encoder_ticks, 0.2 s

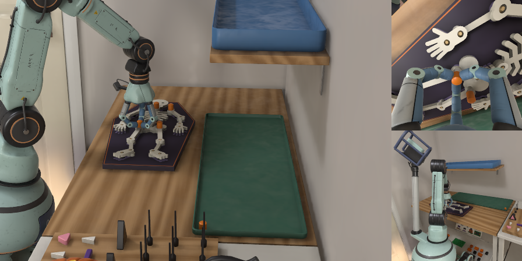R joints -34 -5 125 -9 49 9, 296 184 34, -2 2 -100, 87 49 0, 13, tips 0 -15 130, 13 7 130, -12 6 130. Torso joints 28. Base. Camera 566 -1541 745, -5 92 -38, 100 6 1
1660,1985,3473,1951,2607,2156,13,0,-15,130,13,7,130,-12,6,130,28,0,0,2048

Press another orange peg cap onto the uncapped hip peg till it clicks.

1659,1982,3471,1951,2615,2155,0,0,-3,124,-3,-2,118,5,-3,118,28,0,0,2048
